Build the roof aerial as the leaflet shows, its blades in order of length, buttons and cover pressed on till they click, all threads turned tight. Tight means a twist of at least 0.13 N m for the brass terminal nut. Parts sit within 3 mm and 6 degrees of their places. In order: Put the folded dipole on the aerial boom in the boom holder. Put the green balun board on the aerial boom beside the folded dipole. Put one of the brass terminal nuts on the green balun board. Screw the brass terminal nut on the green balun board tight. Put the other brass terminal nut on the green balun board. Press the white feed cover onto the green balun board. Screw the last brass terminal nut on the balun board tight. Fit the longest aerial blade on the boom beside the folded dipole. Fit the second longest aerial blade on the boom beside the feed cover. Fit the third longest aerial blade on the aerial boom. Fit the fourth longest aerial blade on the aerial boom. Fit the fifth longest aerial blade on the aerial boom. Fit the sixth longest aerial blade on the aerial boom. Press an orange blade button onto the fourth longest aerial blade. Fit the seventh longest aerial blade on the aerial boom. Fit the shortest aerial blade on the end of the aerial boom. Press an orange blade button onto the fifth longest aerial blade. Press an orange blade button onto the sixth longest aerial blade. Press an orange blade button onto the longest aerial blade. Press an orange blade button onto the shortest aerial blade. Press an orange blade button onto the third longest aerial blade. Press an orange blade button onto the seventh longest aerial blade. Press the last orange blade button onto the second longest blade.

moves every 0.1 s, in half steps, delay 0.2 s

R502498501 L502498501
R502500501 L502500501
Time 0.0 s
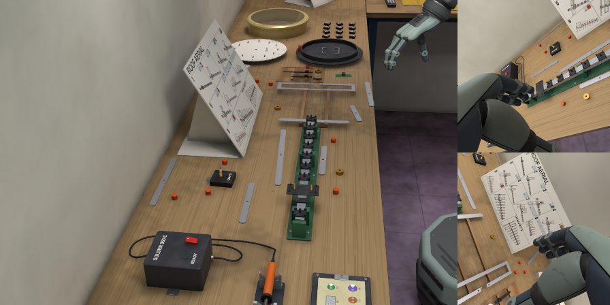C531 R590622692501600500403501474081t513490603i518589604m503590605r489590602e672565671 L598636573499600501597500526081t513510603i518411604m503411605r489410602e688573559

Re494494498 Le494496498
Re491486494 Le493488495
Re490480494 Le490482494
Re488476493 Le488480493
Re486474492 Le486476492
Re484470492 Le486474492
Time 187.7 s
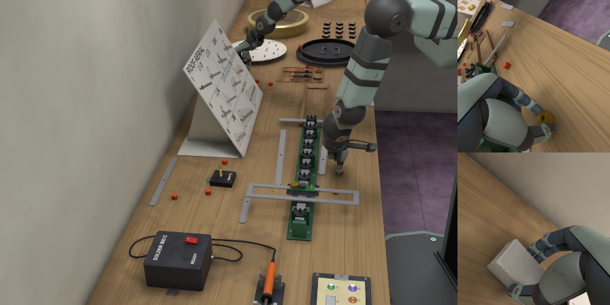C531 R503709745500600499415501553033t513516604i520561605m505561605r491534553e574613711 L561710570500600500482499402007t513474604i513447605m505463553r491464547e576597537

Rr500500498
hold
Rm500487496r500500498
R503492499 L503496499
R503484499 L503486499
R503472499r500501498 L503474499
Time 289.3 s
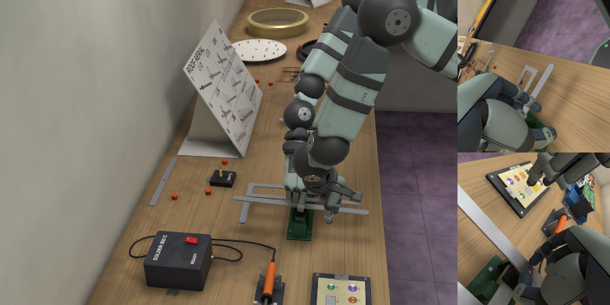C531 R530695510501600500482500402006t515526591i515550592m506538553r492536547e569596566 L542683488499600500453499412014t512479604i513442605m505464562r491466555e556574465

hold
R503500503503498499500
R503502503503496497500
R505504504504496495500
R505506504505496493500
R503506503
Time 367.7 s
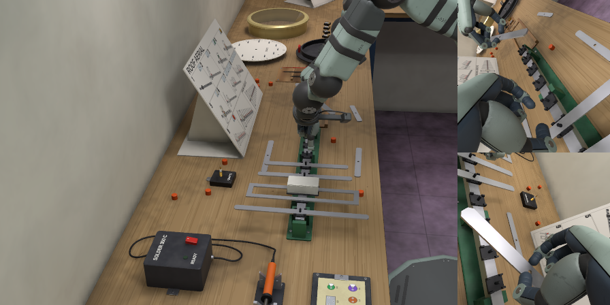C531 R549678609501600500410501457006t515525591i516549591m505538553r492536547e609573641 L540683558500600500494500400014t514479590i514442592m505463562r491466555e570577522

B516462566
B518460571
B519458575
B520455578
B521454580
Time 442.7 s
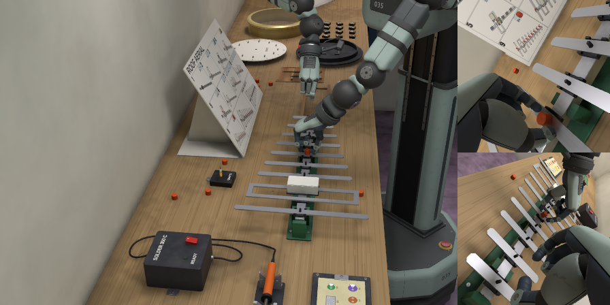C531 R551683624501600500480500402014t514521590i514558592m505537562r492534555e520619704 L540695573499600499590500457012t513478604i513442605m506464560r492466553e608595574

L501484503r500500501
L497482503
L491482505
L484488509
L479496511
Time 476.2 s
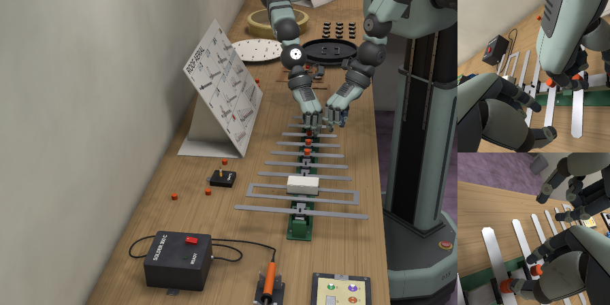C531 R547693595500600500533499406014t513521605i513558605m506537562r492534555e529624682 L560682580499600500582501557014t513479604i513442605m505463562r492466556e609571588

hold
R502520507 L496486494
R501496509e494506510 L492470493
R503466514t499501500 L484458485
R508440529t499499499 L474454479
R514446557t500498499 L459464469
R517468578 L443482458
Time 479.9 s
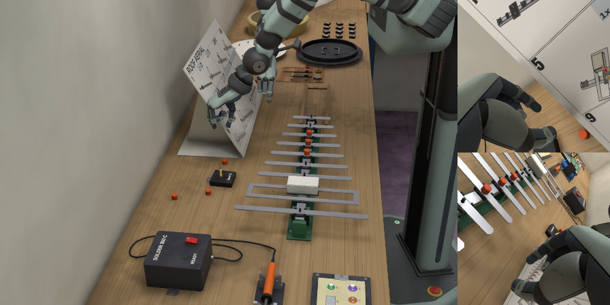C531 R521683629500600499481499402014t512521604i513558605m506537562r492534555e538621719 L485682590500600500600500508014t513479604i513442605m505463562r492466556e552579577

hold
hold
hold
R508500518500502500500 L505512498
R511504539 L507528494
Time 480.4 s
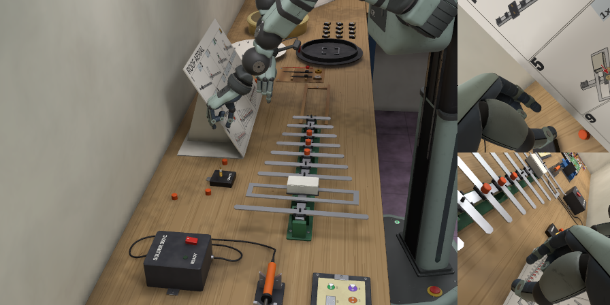C531 R521683629500600499481500402014t512521604i513558605m506537562r492534555e538621719 L485683590500600500600500508014t513479604i513442605m505463562r492466556e552579577

R515506560500504500500 L505530493
R520508575500506500500 L504522495
R526510592500508500500e545508582 L505512498
R529512606500508500500e560510593
R529514617500508500500e575502598
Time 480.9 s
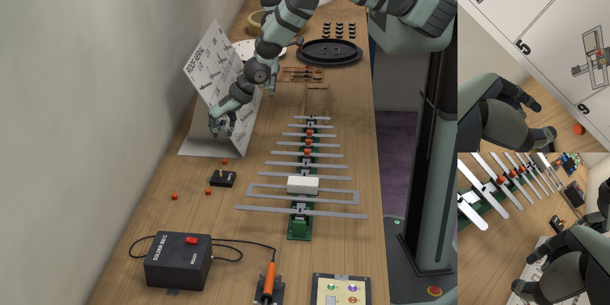C531 R524685643500600499477500403014t512521604i513558605m506537562r492534555e543621730 L485689589500600500600500508014t513479604i513442605m505463562r492466556e550583576

R527514622500508500500e587496595
R516514624500510500500e594494584
R503516624500510500500e593494569
R488516624503510499500
R472514620503510499500
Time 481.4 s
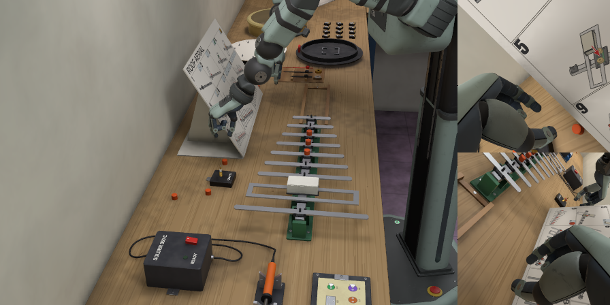C531 R530688673500600499470499405014t512521604i513558605m506537562r492534555e565621756 L486689589500600500600500508014t513479604i513442605m505463562r492466556e550583576

R462514618500510500500
R458516612500508500500
R461518605500508500500
R466520592500508500500
R477526570502506501500
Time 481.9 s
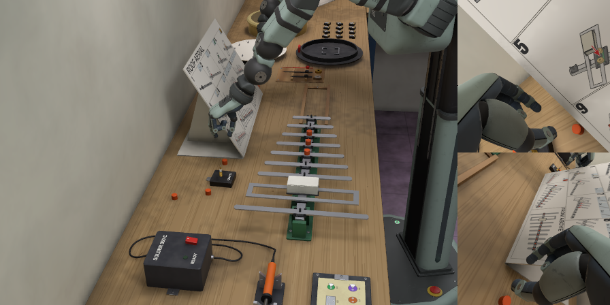C531 R521693709500600499461499408014t512521604i513558605m506537562r492534555e581618765 L485689589500600500600500508014t513479604i513442605m505463562r492466556e550584576

R482530551502504501500
R490530531502504501500
R499524514
R503512503
R503502499
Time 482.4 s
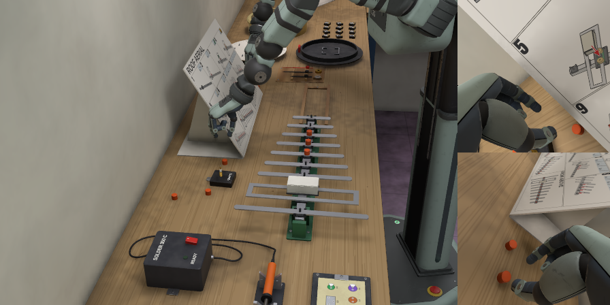C531 R516701724500600500457500410014t512521604i513558605m506537562r492534555e581619765 L485689589500600500600500508014t513479604i513442605m505463562r492466556e550583576

hold
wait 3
R501498496
R502498494 L501500496
hold
hold
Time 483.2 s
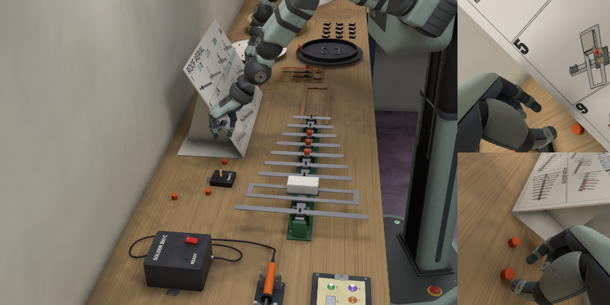C531 R515702725500600500456500410014t512521604i513558605m506537562r492534555e581620765 L485689589500600500600500508014t513479604i513442605m505463562r492466556e550583576

hold
L503508499
L504520500
R501498498 L504530500
L503534499501498503500
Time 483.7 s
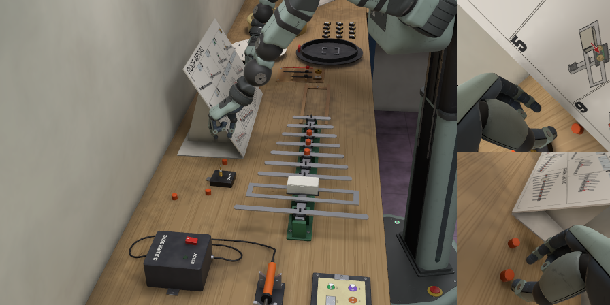C531 R516702724500600500456500410014t512521604i513558605m506537562r492534555e581620765 L485690589500600500600500508014t513479604i513442605m505463562r492466556e549584576

L503540497
L505544498
L503542499
L503536499
L503530499
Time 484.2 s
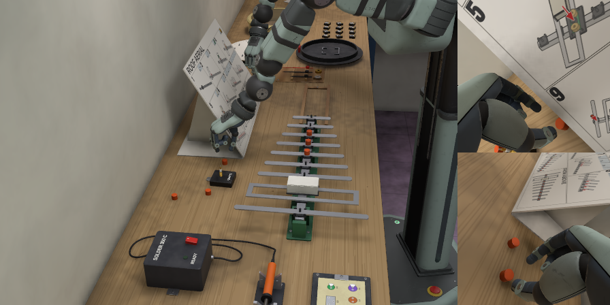C531 R515702724500600500456500410014t512521604i513558605m506537562r492534555e581620765 L486701589499600501600501509014t513479604i513442605m505463562r492466556e546592577

L504526500
L503518499
L503512499
hold
hold
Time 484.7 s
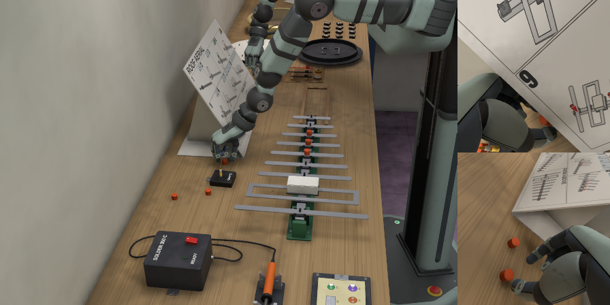C531 R515702724500600500456500410014t512521604i513558605m506537562r492534555e581620765 L486708589499600500600501509014t513479604i513442605m505463562r492466556e544599577

hold
Lt500497500i500503500
Lt500495500i500505500
hold
Lt500496500i500505500
Lt500496500i501505500
Lt500496500i501505500
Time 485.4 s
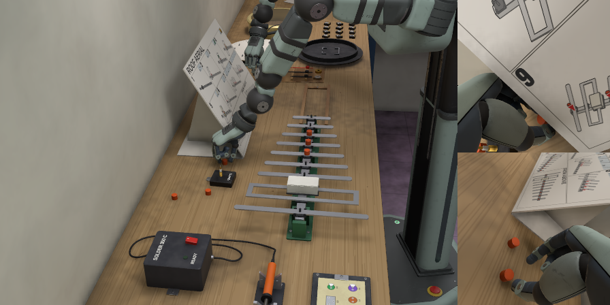C531 R515702724500600500456500410014t512521604i513558605m506537562r492534555e581620765 L486709589499600500600501509008t513475604i513446605m505463562r492466556e544600578

Lt500499499i500502499
Lt500495498i500506498m500500499r500500499
Lt501492497i501508497m500500497r500500497
hold
Lt501492498m500500497
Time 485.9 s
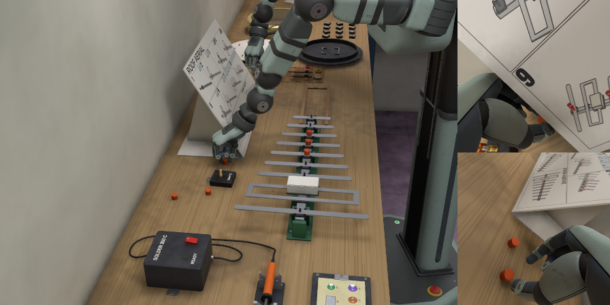C531 R515702724500600500456500410014t512521604i513558605m506537562r492534555e581620765 L486709589499600500600501509005t513473605i513449605m505463562r492466556e544600578

Lm500500497r500500498
Lr500500498
Lm500500497r500500498
hold
R503504499 Lm500500498r500500498
R504516500 Lm500500498
R505524498
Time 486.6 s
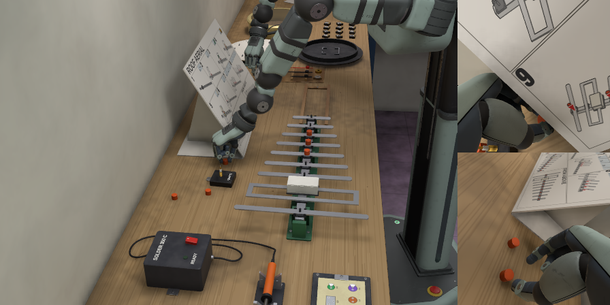C531 R515702724500600500456500410014t512521604i513558605m506537562r492534555e581620765 L486709589499600500600501509004t513473604i513450605m505463556r492466551e544600578

R505528498 Lm500500498r500499498
R503524499
R503518499
R503510499
Lr500499499
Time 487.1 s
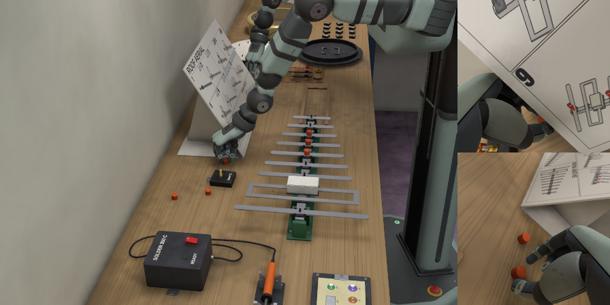C531 R516709724500600500456500410014t512521604i513558605m506537562r492534555e579622764 L486709589499600500600501509004t513472604i513450605m505463553r492465548e544600578

hold
R501498498
hold
Rt501502500i500498500
Rt501504500i500496500
hold
Rt500503500i500496500
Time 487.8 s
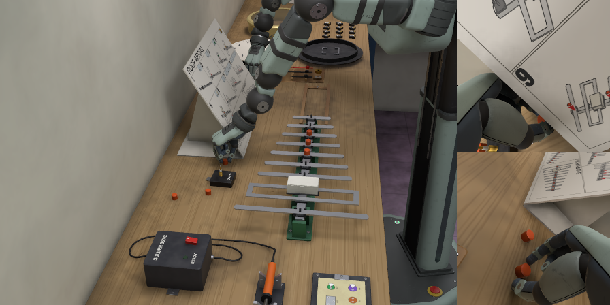C531 R516710725500600500456500410013t512522604i513557605m506537562r492534555e579622764 L486709589499600500600501509004t513472604i513450605m505463553r492464547e544600578

Rt500503500i500496500
Ri500496500
Rt499503500i500496500
Rt499501500
Rt500503499i500497499
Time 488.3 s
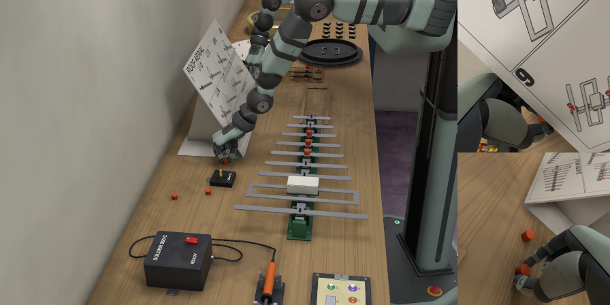C531 R516710725500600500456500410006t513526604i513552605m506537562r492534555e579622764 L486709589499600500600501509004t513472604i513450605m505463553r492464547e544600578

Rt501507498i501493498m500500497r500500498
hold
Rt501508498i501492498r500500497
Rm500500497
Rr500500498
Rm500500497r500500498
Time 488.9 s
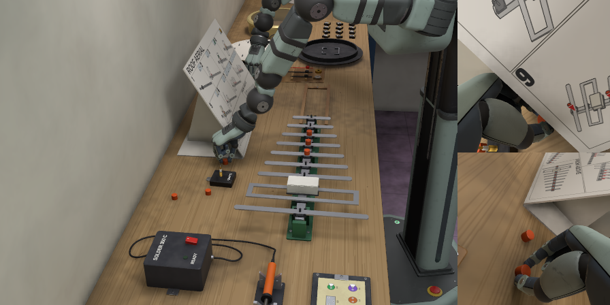C531 R516710725500600500456500410004t512527604i513550605m506537559r492534553e579622764 L486709589499600500600501509004t513472604i513450605m505463553r492464547e544600578

R503492499m500500497r500500498 L501494498
R501484498 L501484498
R501470496t502508498m500500498r500500498 L503468497
R503454497 L503452497
R503438499m500500498r500501498e512488507 L504432495
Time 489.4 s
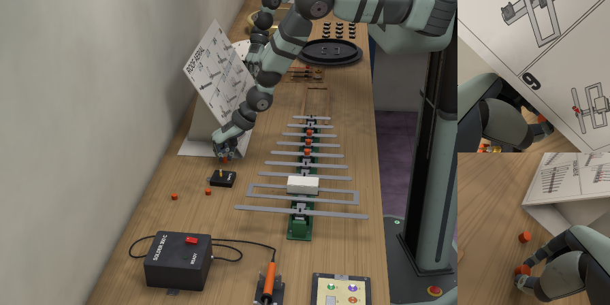C531 R516708724500600500456500410004t512527604i513550605m506537555r492534550e579622764 L486707589499600500600501509004t513472604i513450605m505463553r492464547e544599577

R501426498e512488507 L507416492
R503424499 L519416469
R501430498 L538430431
R501442496m500501499r499501499 L553454403
R502460494 L560480390
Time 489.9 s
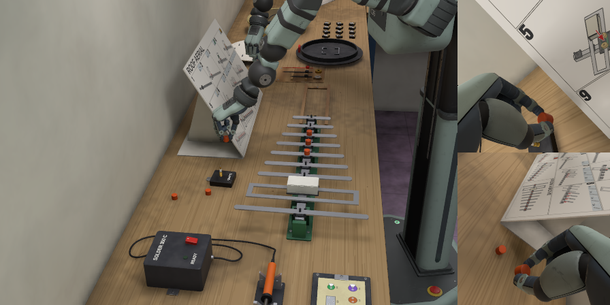C531 R516691725500600500456500410004t513527604i513550605m506537553r492535548e584617766 L489687584498600500600502509004t513472604i513450605m505463553r492464547e550583574

R501474496 L564494386
L564498386
L564498386e560502418
L564500387e563504426
L564500387e562508436
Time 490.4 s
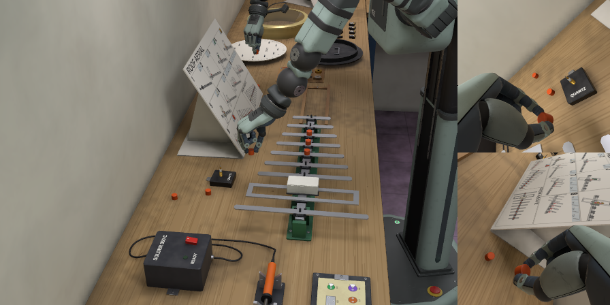C531 R515683724500600500456500410004t513527604i513550605m506538552r491536547e585615767 L505683554499600500600501509004t513472604i513450605m505463553r492464547e565575553

L564500387e561510444
L562502391e556512451
L553506403e544518459
L545514419499500497500e532524468
L536524437e519530473
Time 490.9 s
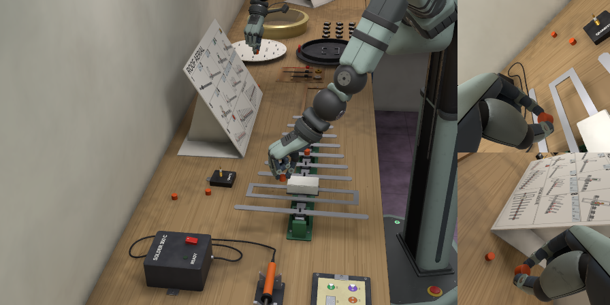C531 R516683724500600500456500410004t513527604i513550605m506538552r491536547e585615767 L522684524499600500600501508004t513472604i513450605m505463553r492464547e582577536

L526526456e508530480
L515526478
L506520490499500502500
hold
L502500501
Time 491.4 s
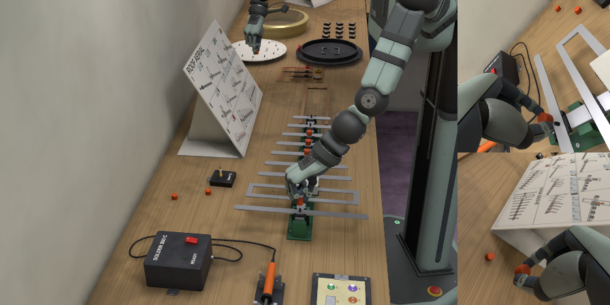C531 R515683724500600500456500410004t513527604i513550605m506538552r491536547e585615767 L528690511500600500600500508004t513472604i513450605m505463553r492464547e587583529

hold
hold
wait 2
R501500503 L501498503
hold
hold
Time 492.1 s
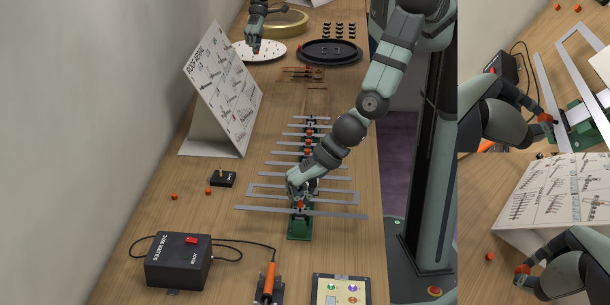C531 R515683724500600500456500410004t513527604i513550605m506538552r491536547e585615767 L529691511499600500600501508004t513472604i513450605m505463553r492464547e587585528

hold
L502500501
L504506501
L504508500
L503508499
L502508501
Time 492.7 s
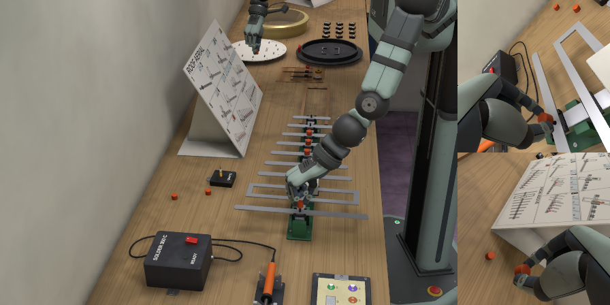C531 R515683724500600500456500410004t513527604i513550605m506538552r491536547e585615767 L529692511499600500600501508004t513472604i513450605m505463553r492464547e587585528

L502508501
L502508501
L502508501
L502506501
hold
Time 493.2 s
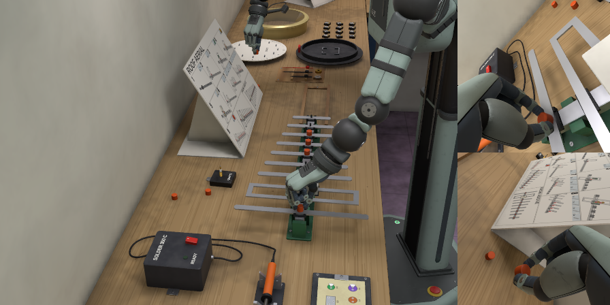C531 R515683724500600500456500410004t513527604i513550605m506538552r491536547e585615767 L529694511499600500600501508004t513472604i513450605m505463553r492464547e587587527

hold
Lt502494498i501505498
Lt500498500i500502500
Lt500501500i500499500
hold
Lt500501500i500499500
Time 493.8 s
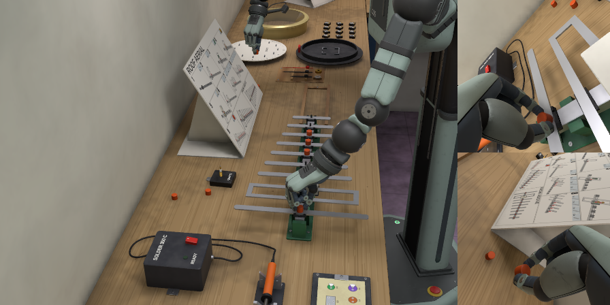C531 R515683724500600500456500410004t513527604i513550605m506538552r491536547e585615767 L529695511499600500600501508004t513473604i513449605m505463553r492464547e586588527

Lt500501500i500499500
Lt500503500i500497500
Lt500504500i500496500
Li500496500m500501502r500501503
Lm500500505r500501504
Lt500501500i500498500m500500506r500500505
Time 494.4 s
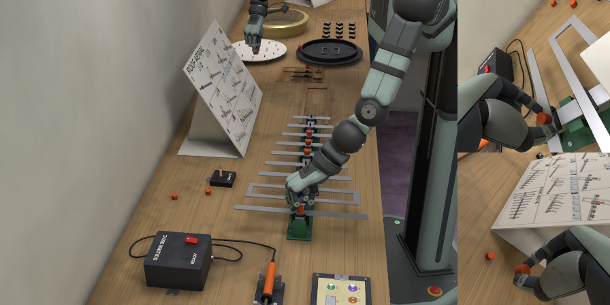C531 R515683724500600500456500410004t513528604i513550605m506538552r491536547e585615767 L529695511499600500600501508011t513477604i513445605m505463553r492464547e586588527

L502496501t500501500m500500505r500501505
L502494501m500500502r500501504
L503490499m500500502r500501503
Rt500508498 L500484500m500500502
L496482500r500500501
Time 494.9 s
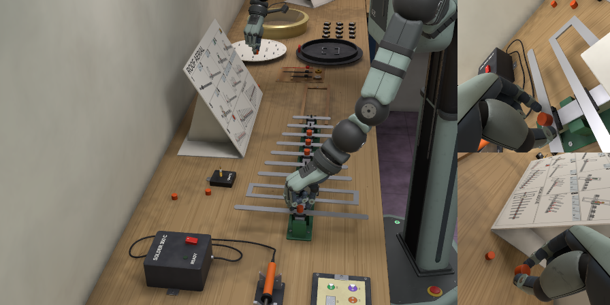C531 R515683724500600500456500410004t513528604i513550605m506538552r491536547e585615767 L529694511499600500600501508013t513479604i513442605m505463559r492466554e586587527

L492484499m500500502
L486490497
L482496497
L486502497
L493506497
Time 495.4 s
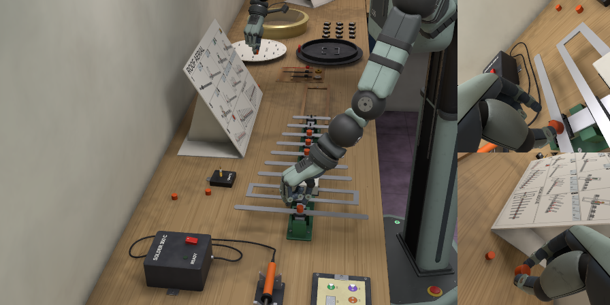C531 R515683724500600500456500410004t513528604i513550605m506538552r491536547e585615767 L526691511499600500600501508013t513479604i513442605m505464562r492466555e586585529

L498510499
L502510501
L506514500
L504518500
L505524498501500498500
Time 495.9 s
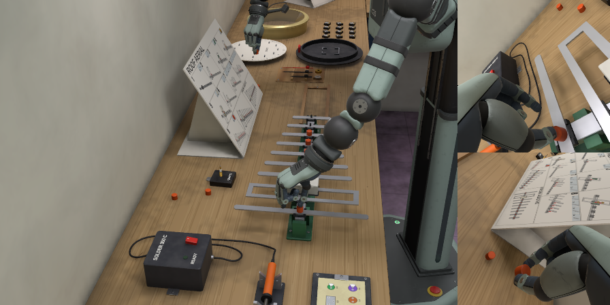C531 R516683724500600500456500410004t513528604i513550605m506538552r491536547e585615767 L524692511499600500600501508014t512479604i513442605m505464562r492466555e584587529

L507528498
L508532497
L508536497t502499501
L510536495
L510536495t503498501
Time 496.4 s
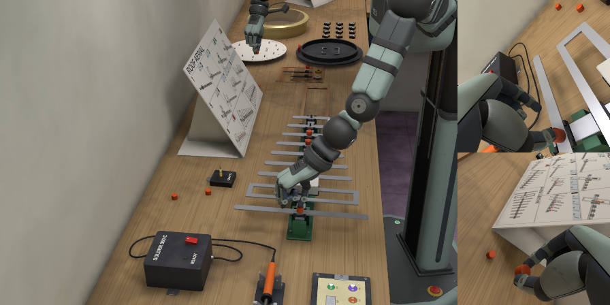C531 R516683725500600500456500410004t513528604i513550605m506538552r491536547e585615767 L524693511500600500600500508015t511480604i513442605m505464562r492466555e583588529

Lt504498502
hold
Lt504498502
Lt505498501
R498498493 L510536495
R504498480500496500500 L510520497
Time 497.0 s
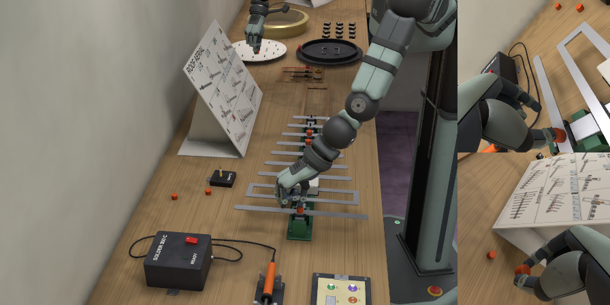C531 R516683725499600500456500410004t513528604i513550605m506538552r491536547e584615766 L524692511500600499600500508014t511480605i513442605m505464562r492466555e583588529

R508498462500492500500 L506500500t505498500
R516498444500488500500 L489480511
R526498435500486500500 L472462528
R534498423500482500500 L453462548t498501500
R538500410500478500500 L433474566
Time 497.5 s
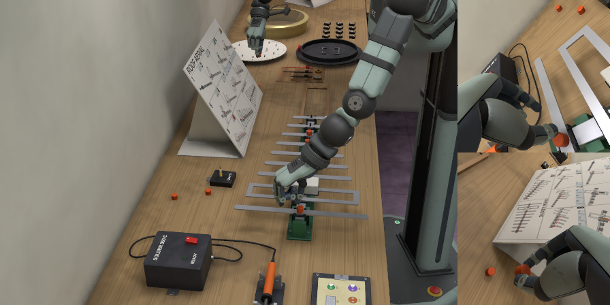C531 R518683715500600500462500407004t513528604i513550605m506538552r491536547e584616766 L522690512501600500600499508012t516477605i513442605m505464562r492466555e583586530

R538502397500476500500 L420488572t497501499
R540502387498476499500 L410494576
R542500383498474499500e436516466 L409496578
R543500386500474500500 L412498577
R545500386500474500500 L414508576
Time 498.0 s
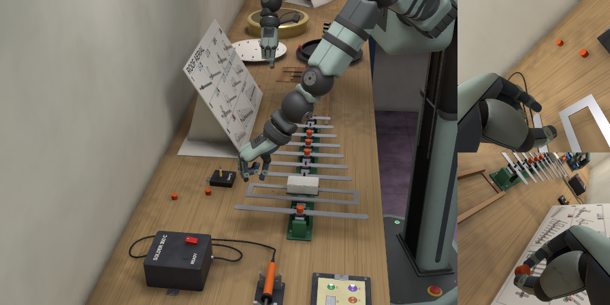C531 R527683692500600500480500402004t513528604i513550605m506538552r491536547e575616762 L504685529500600500600500508013t513478604i513442605m505464562r492466555e571582540

R542500388500476500500 L420522572
R541500385500474500500 L435540561
R541500385499474502500t502508498i501492497e424514414 L453552544
R543500386500476500500e430520404 L470552527
R541500389500476500500 L483544517
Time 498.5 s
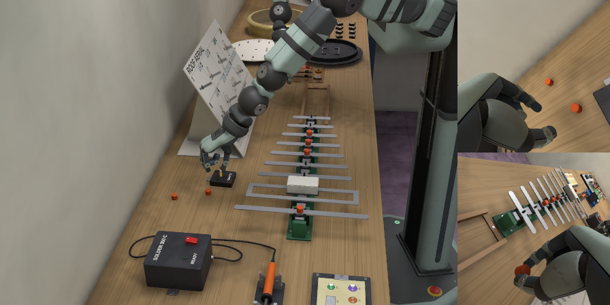C531 R539683657500600500508500400004t513528604i513550605m506538552r491536547e554619747 L480692549500600500600500508013t513479604i513442605m505464562r492466555e555591554

R539506401500478500500 L489532511
R534512414498480499500 L495522507499500502500
R526520433497482501500 L498508506
R519526452499486502500 L500500504
R513526473
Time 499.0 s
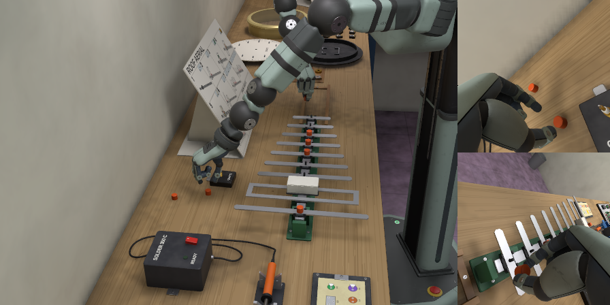C531 R548685630501600500528500404004t514527604i513550605m506538552r491536547e539622721 L475701553500600500600500508013t513479604i513442605m505464562r492466555e550602559

R507522488498498499500e500522485
Re503520499
hold
R501500503
hold
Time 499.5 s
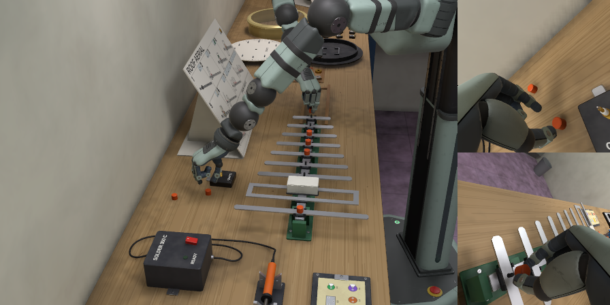C531 R550691624501600499533499405004t514527604i513550605m506538552r491536547e537627712 L475701553499600500600501508013t513479604i513442605m505464562r492466555e550602559

hold
R503502503
R502504505
R502506505
R503508503
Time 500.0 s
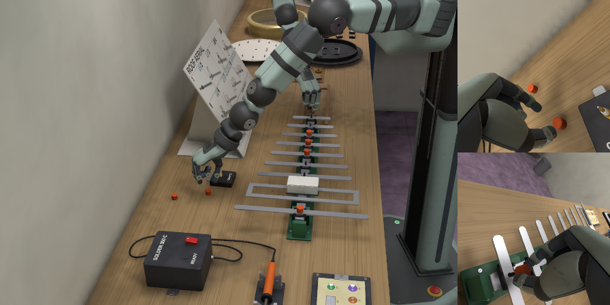C531 R550692624501600499533499405004t514527604i513550605m506538552r491536547e537627713 L475701553499600500600501508013t513479604i513442605m505464562r492466555e550602559

R503508503502500501500
R503508503
R502510501
R502510501
R502508501
